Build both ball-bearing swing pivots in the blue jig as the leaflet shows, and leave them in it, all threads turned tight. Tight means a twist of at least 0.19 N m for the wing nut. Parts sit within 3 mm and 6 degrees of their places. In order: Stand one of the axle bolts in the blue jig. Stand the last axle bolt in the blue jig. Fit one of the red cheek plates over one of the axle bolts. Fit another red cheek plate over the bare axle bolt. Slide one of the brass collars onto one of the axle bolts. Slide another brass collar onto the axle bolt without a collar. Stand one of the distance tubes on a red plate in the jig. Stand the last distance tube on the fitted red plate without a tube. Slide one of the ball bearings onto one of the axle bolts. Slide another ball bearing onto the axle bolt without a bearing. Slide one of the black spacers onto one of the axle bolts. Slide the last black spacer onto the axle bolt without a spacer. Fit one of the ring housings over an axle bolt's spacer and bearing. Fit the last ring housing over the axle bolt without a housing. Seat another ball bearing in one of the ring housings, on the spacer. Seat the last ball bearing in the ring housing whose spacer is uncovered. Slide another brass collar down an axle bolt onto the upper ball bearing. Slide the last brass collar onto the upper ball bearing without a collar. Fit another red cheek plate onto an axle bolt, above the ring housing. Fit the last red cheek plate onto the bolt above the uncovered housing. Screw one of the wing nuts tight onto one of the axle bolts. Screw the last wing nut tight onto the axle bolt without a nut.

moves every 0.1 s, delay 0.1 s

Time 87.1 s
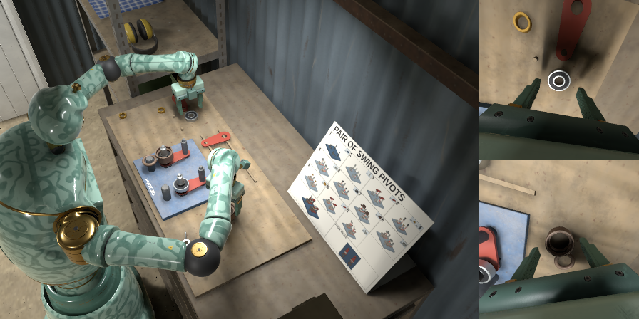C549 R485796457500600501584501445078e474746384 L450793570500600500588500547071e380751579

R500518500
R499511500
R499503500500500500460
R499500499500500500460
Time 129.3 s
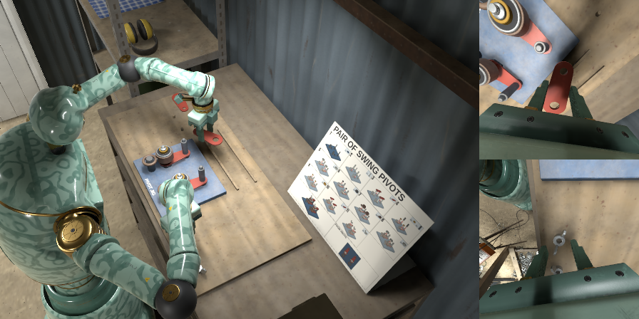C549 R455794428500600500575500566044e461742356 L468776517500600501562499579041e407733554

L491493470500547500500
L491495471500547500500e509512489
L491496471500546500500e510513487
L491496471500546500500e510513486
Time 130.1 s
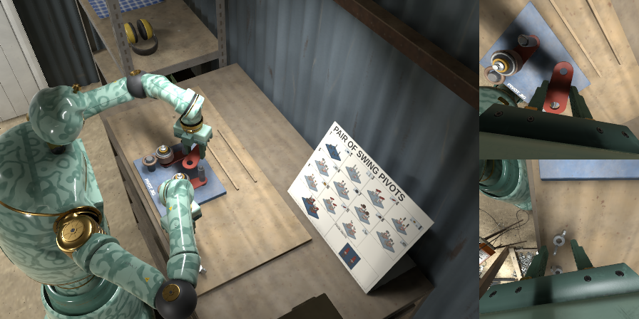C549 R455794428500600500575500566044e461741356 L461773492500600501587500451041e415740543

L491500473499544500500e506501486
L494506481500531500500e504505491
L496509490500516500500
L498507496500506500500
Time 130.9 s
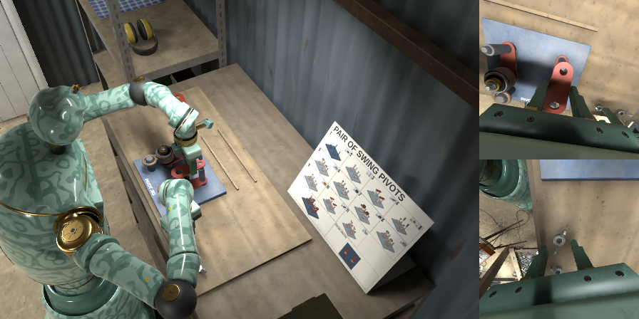C549 R455794428500600500575500566044e461741356 L458776481501600501547501412041e418743537

L500507501
L499509501
L499509500500501500500
L499508500
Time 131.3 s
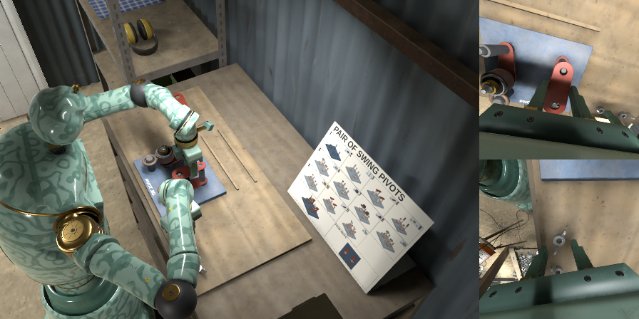C549 R455794428500600500575500566044e461741356 L458779482500600501547501412041e418745537

L500506500
L499504500
hold
hold
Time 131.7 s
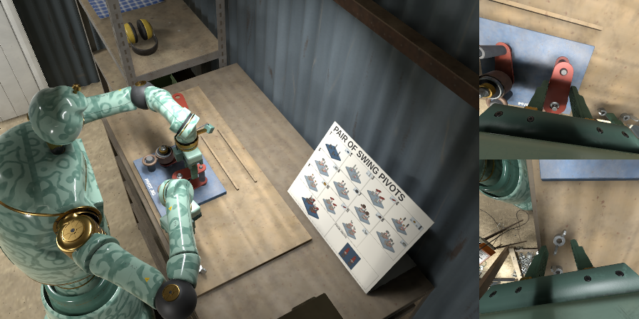C549 R455794428500600500575500566044e461741356 L458781482501600501546500411041e418748537

L499501500500500500513
hold
hold
hold
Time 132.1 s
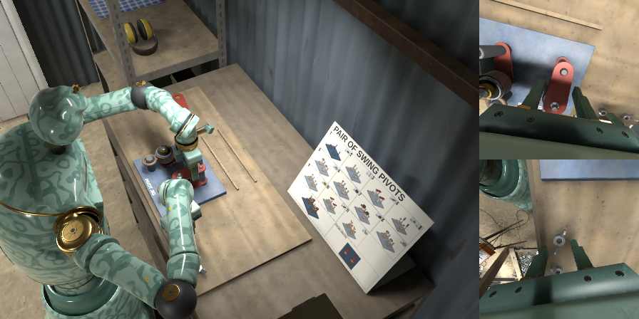C549 R455794428500600500575500566044e461741356 L458781482501600501546500411054e418748537

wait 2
L500497500
L499491500500499500500
L499484503500498500500
L497477515500494500500
L494473529500489500500
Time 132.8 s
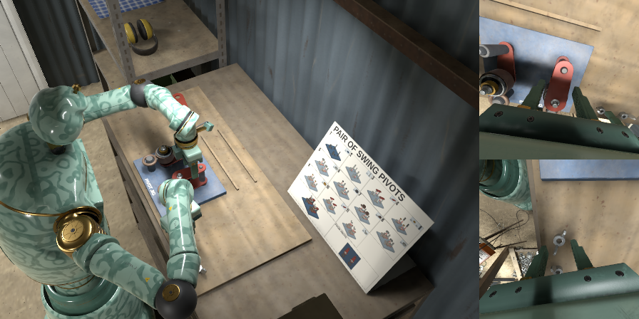C549 R455794428500600500575500566044e461741356 L458778482501600501548501412054e417745538

L492481543500483500500
L490493553500478500506e476493540
L489505558500477501500
L490511559500477501500
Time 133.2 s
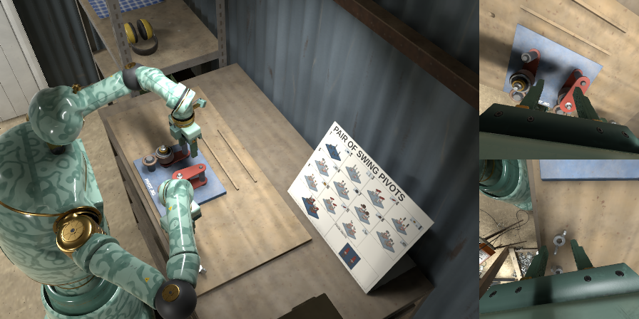C549 R455794428500600500575500566044e461741356 L455770499501600501567500426060e410737551

L490515558500477500500
L489517558500477500500
L489517558500477501500
L489516557501477501500e469513525
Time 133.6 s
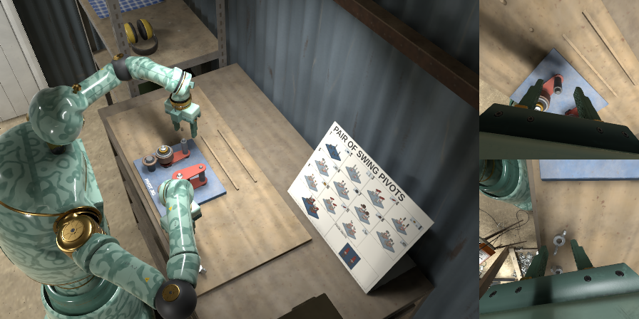C549 R455794428500600500575500566044e461741356 L451776524501600500588499453060e396741568

L489516556501477500500
L489517557501477500500
L490517557500477500500
L490516557500477500500
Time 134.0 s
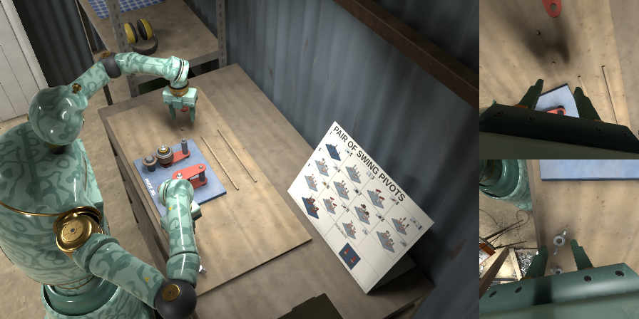C549 R455794428500600500575500566044e461741356 L446784549500600500599500486060e382747578

L490516557501477500500
L489516557501477500500
L490516553500478500500
L491514548501481500500
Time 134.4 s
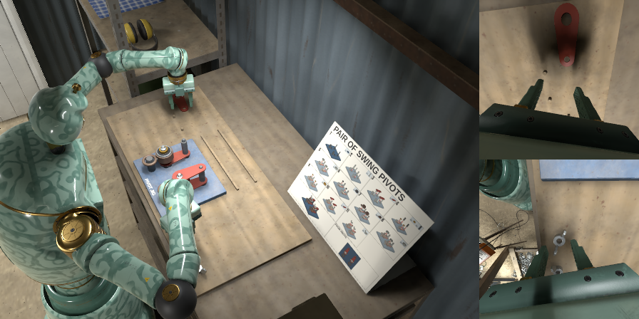C549 R455794428500600500575500566044e461741356 L442791574500600500598500521060e371750582

L493510535501486500500
L496506522501491500500
L499502510
L500500502500499500500
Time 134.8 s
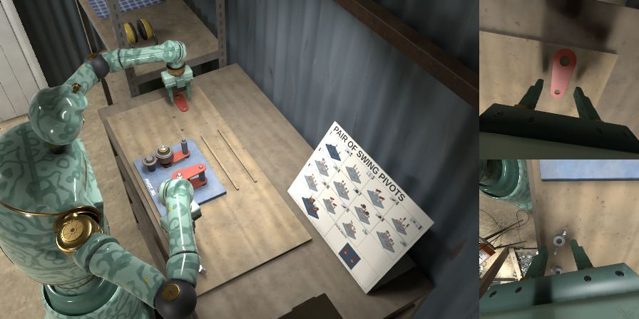C549 R455794428500600500575500566044e461741356 L438796590500600500591500542060e367753584

hold
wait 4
L500499499
hold
hold
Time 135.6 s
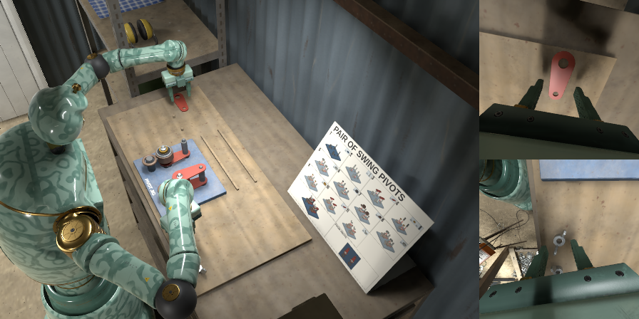C549 R455794428500600500575500566044e461741356 L439796590500600500591500543060e368753584

hold
L499508499
L499517499
L499519500
L499516500
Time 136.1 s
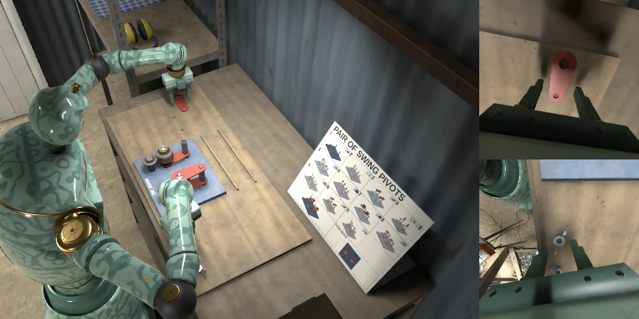C549 R455794428500600500575500566044e461741356 L439799590500600500591500542060e367754584

L499509500
L500503500501500500460
L500500500501500500460
L499500499500500500460
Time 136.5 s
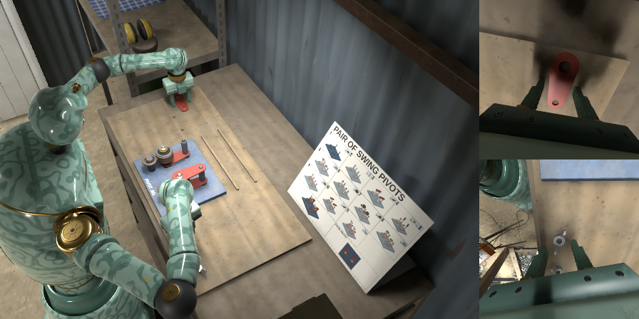C549 R455794428500600500575500566044e461741356 L439804590500600501590500543041e367757583

hold
L499499499
L500493499500499500500
L500484496500497500500
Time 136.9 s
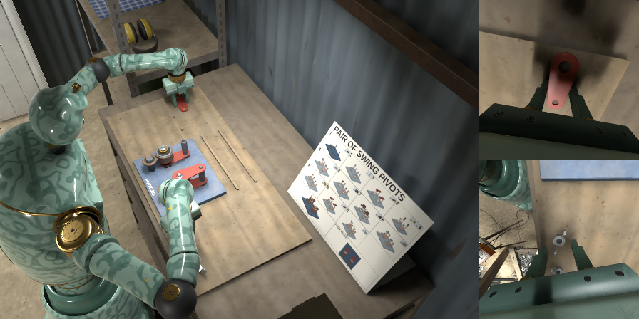C549 R455794428500600500575500566044e461741356 L438804590500600501590500543041e367757583

L500474484500491500500
L501468470500483500500
L501469457500475500500
L502474448500469500500
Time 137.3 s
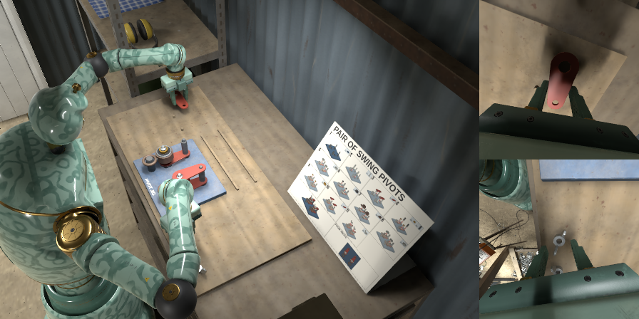C549 R455794428500600500575500566044e461741356 L439793581500600501581499559041e367751584

L501478444499467500500
L501479443499466500500
L502479442499466501500
L502480442499466501500
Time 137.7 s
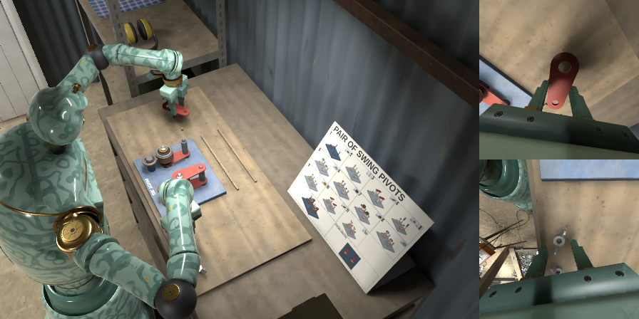C549 R455794428500600500575500566044e461741356 L440784558500600501543499590041e371741582

L501480442499466500500
L501480442499466500500
L501479442500466500500
L502481444500466500500
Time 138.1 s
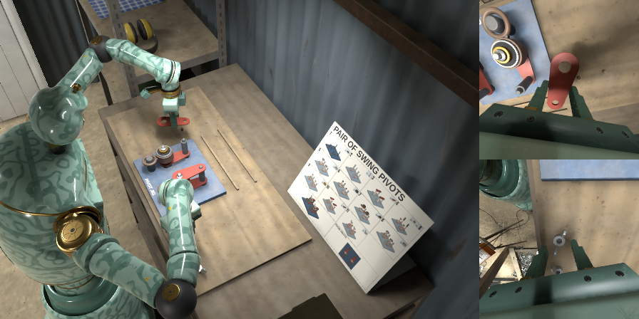C549 R455794428500600500575500566044e461741356 L441776533500600501494499600041e381728575

L501488450500470500500
L501496459499475500500
L500505474499485500500
L500510488499494499500
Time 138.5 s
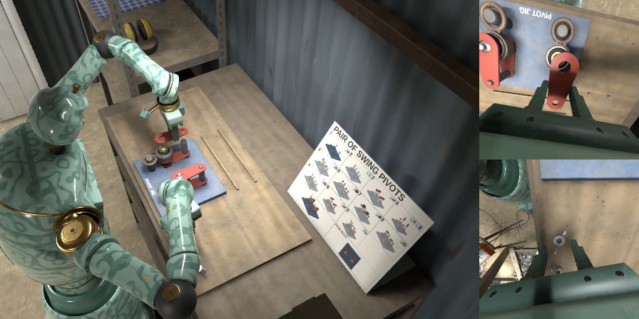C549 R455794428500600500575500566044e461741356 L442772514500600501455499589041e389715564

L500508497
hold
L499499500500500500500
hold
hold
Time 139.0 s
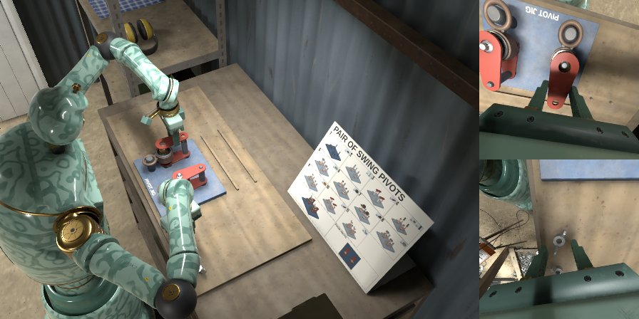C549 R455794428500600500575500566044e461741356 L442775513500600500453500588041e391716563

hold
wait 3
R500504500 L499503500
R500510499500499500500 L499507500
R500517499 L499510500
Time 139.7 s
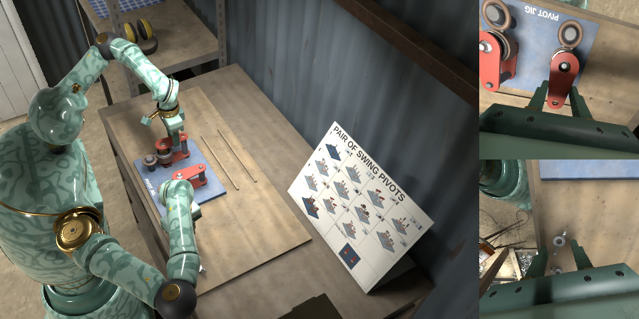C549 R455795428499600500575500566044e461742356 L442776513500600501453500588041e391716563

R499521499 L499510500
R499517499 L499508500e503510503
R500511500 L499506500e502507502
R500505500 L499503500
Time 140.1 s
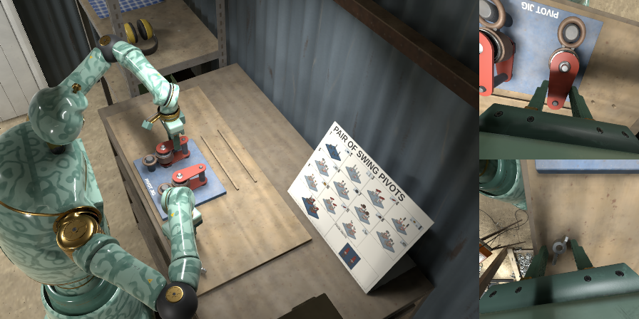C549 R455803428499600500574500567044e461745355 L442781513500600501453500588041e392720564

R499501500
hold
hold
R499500500500500500460
R500500500500500500460
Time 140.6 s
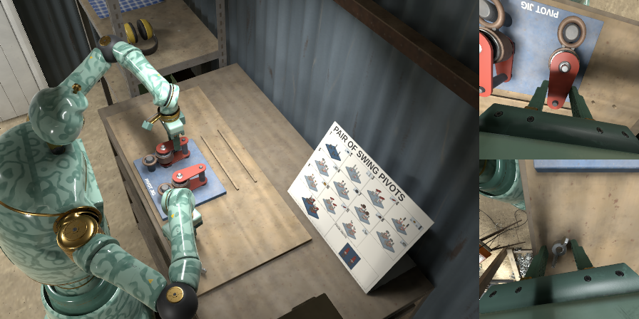C549 R455804428499600500574500567044e462746356 L442781513500600500453500588041e392720564

R500499500500500500472
hold
hold
hold
R499491500 L499501500500500500513
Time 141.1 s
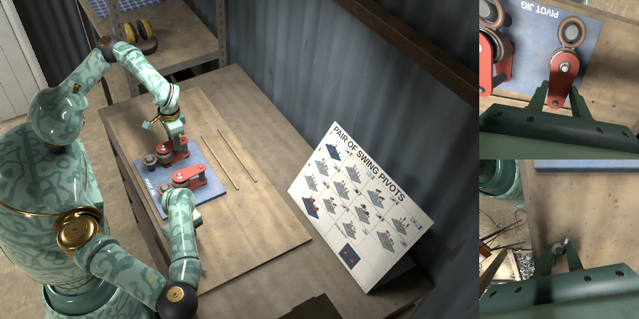C549 R455804428499600500574500567025e462746356 L442781513500600500453500588041e392720564

R499480502500498500500
R497467509500495500500
R494457518500491500500 L500498500
R492457529500486500500 L500494501
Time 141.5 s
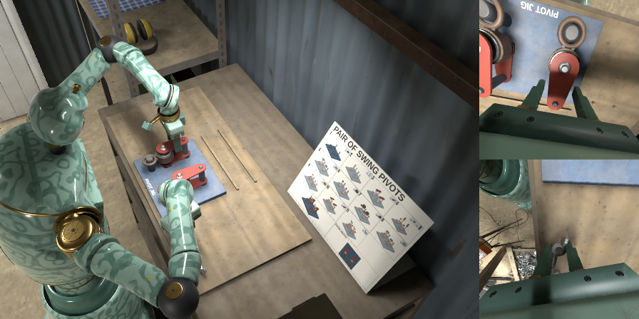C549 R454793431500600500571500570025e462742357 L442781513500600501453500588054e392720564

R489462538500481500500 L500488504
R486469547500477500500 L501482514
R484474554500473500500 L502479525500500500536
R483480559500471500500 L503484538
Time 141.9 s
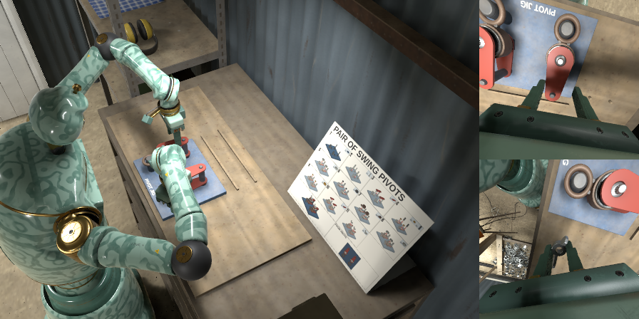C549 R449778448500600500547500588025e469732375 L442775517500600501453500588054e390718565

R482485561501470501500 L504491546
R482489563501469501500 L505496550
R482492563501469500500 L505498551
R482495562502469500500 L505499551
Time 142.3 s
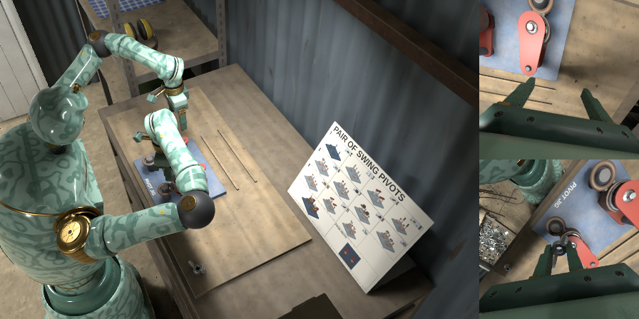C549 R442772474499600499503502600025e471723404 L444772536500600500453500588090e382720571

R482496562502469500500 L505499550
R483499560501470500500 L504499546
R485503554501473500500 L503500539
R490509536501482500500 L502500528
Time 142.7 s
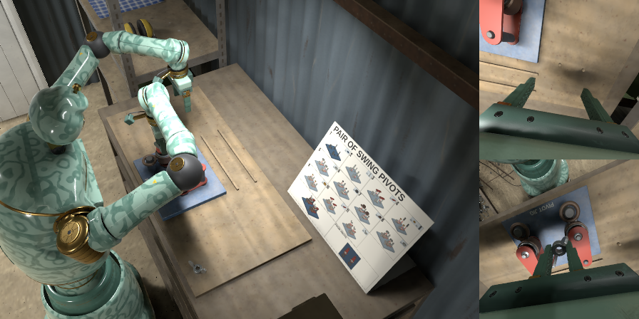C549 R434771500499600498460501591025e463719430 L446772557500600500453500588090e377724575

R495512519502490499500 L502499516
R499509507 L502499506
R500503501501499500500 L500499501
hold
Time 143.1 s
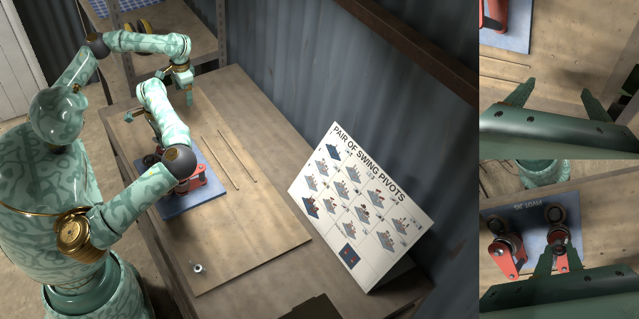C549 R431775508500600500448500585025e458721440 L447772564500600500453500588090e376725576

hold
R500503500
R500507500
R500507499
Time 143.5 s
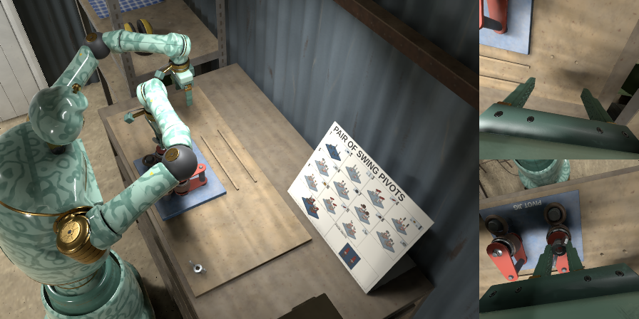C549 R431776508499600500448500585025e458721440 L447772564500600500453500588090e376725576

R500505499
hold
R499502500500502500500
R500502500500514500500
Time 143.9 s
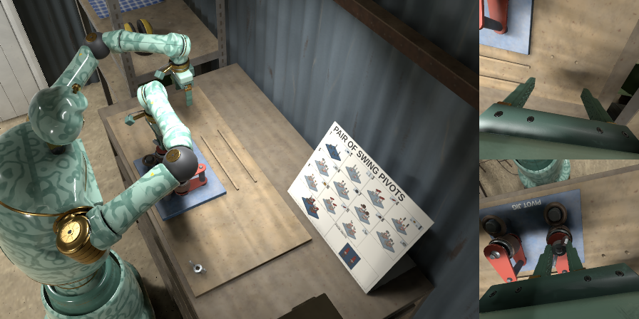C549 R432778508500600500448500585025e459723440 L447771564500600500453500588090e376725576

R500502500500528500500
R500502500500542500500
R499502500500552500500e503511502
R500502500500556500500
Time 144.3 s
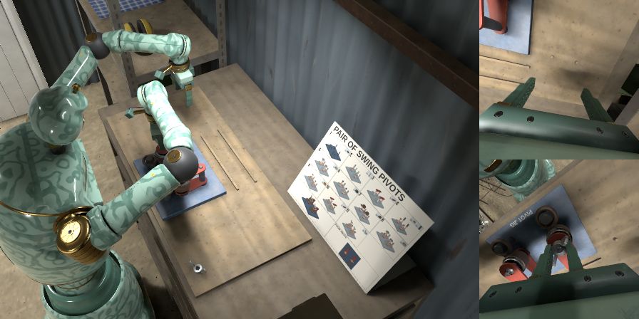C549 R432778508500600500493500600025e459723440 L447772564500600500453500588090e376725576

R500502500500556500500
R500502500500557500500
R499502500500557500500
R499502500500557500500
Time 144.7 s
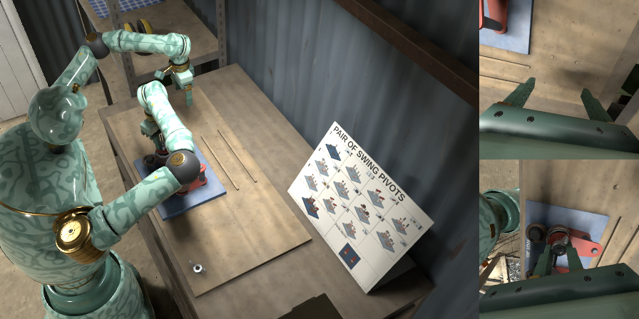C549 R432778508500600500569500572025e460727441 L447772564500600500453500588090e376725576

R499502500500557500500e503514502
R499502500500556500500
R499502499500556500500
R499502499500557500500 L500499500
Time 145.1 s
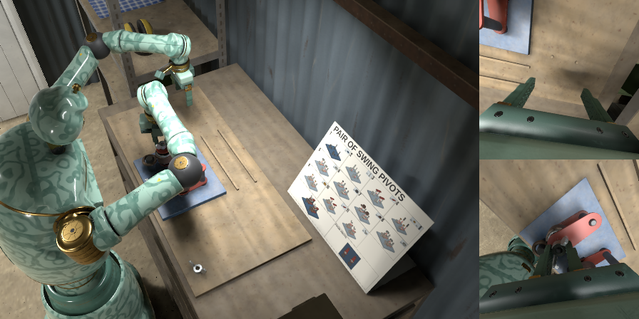C549 R432778508500600500600500498025e461731441 L447772564500600500453500588090e376725576

R499501500500557500500
R499501500500557500500
R499501500500557500500e501516503
R499501500500557500500
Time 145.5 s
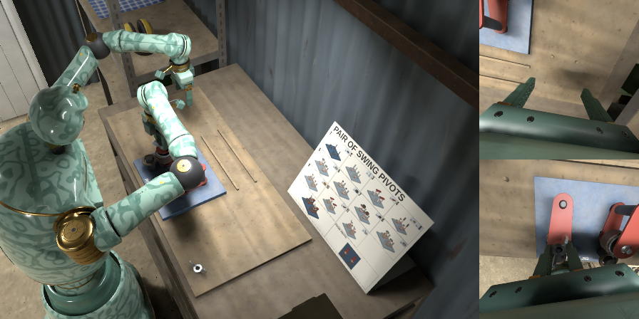C549 R432778508500600500565500424025e461735442 L447772564500600500453500588090e376725576

R499501500500557500500
R499501500500557500500
R499501500500556500500
R499501500501556500500e500508501
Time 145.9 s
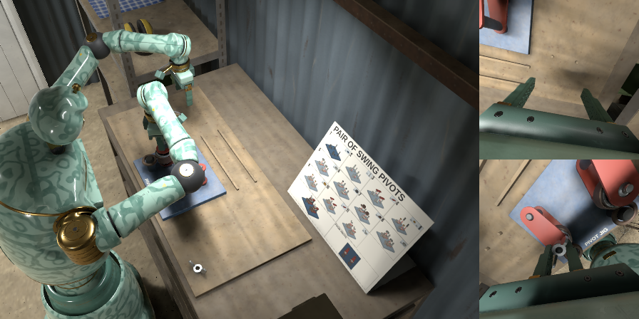C549 R432778508500600500487500401025e461741444 L447772564500600500453500588090e376725576

R499500500501557500500e501503499
R499500500500557501500e501500499
R499499500500555500500
R499498500500547500500
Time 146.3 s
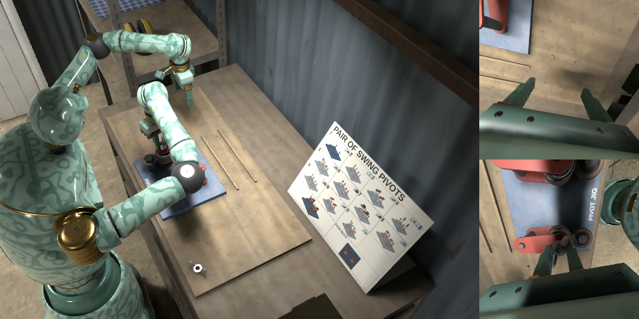C549 R432778508500600500418500443025e461742444 L447772564500600500453500588090e376725576

R499498500500536500500
R499498500501520500500
R499498500501507500500
hold
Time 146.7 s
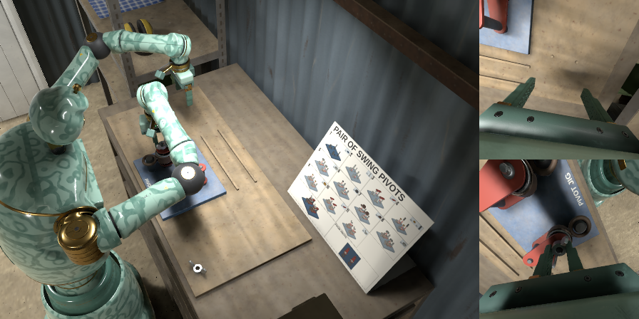C549 R432778508500600500401500483025e461745445 L447772564500600500453500588090e376725576

hold
R499498500500500500540
R499498500500500500540
R500498500500500500538
hold
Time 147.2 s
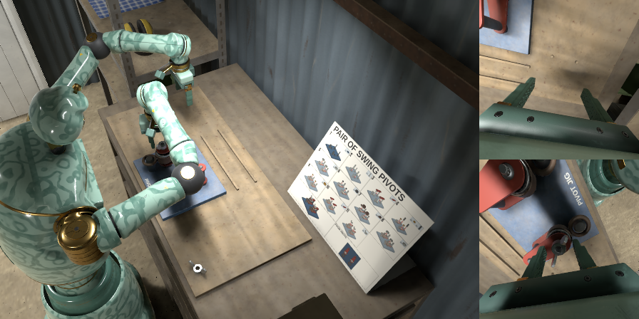C549 R432777508500600500401500484065e461744445 L447772564500600500453500588090e376725576

R500500499
hold
R499500499500493500500
R499500500500480500500
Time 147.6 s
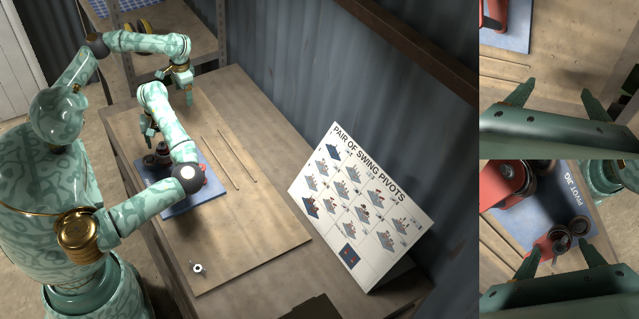C549 R432777508500600500401500484074e461744445 L447772564500600500453500588090e376725576

R500500500500467500500
R500499500500456500500
R499499499500449500500
R499499499500447500500
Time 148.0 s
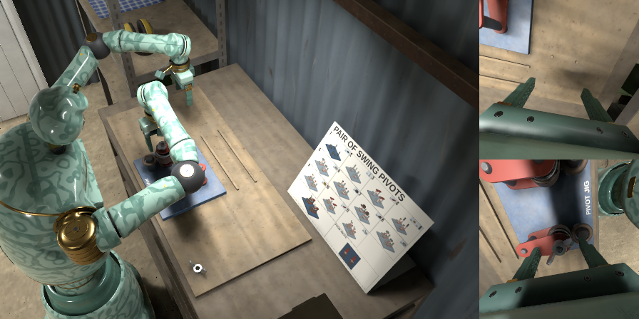C549 R432777508500600500418500442074e461741444 L447772564500600500453500588090e376725576

R500500500500446500500
R500500500500446501500
R500499500500447501500e500493497
R499499499500447500500
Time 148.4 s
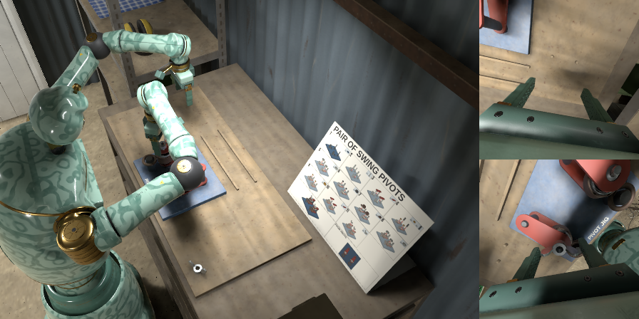C549 R432778508500600500485500401074e461735442 L447772564500600500453500588090e376725576

R499499499501447500500
R500500500501447500500
R500500500500447500500
R499499500500447500500
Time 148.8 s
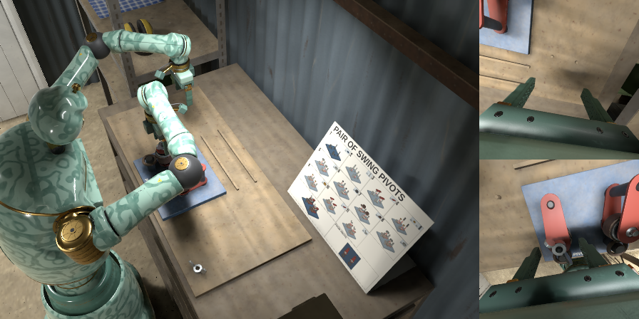C549 R432778508499600500560501420074e461732441 L447772564500600500453500588090e376725576

R499499500500447500500e499493498
R500500499500446500500
R500500499500446500500
R499499500500447500500
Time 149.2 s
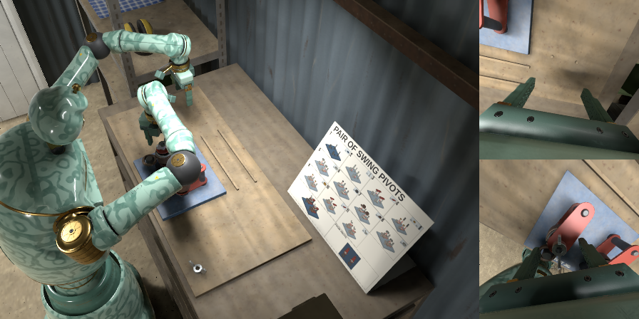C549 R432778508500600500599500487074e460728441 L447772564500600500453500588090e376725576

R499499500500447500500
R500499499500447500500
R500500499500447501500e499497500
R499500500500447501500
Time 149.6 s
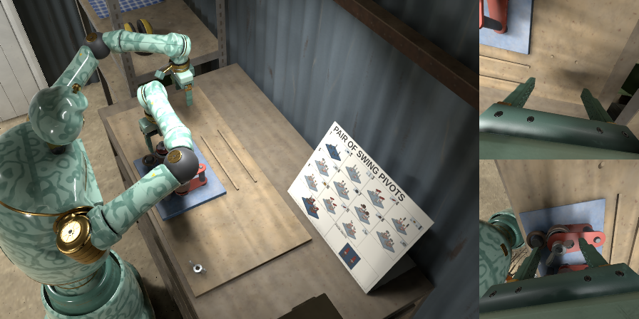C549 R432778508500600500578500562074e459724440 L447772564500600500453500588090e376725576

R499500500500446500500
R500499500500446500500
R500499500500447500500
R500500499500447500500
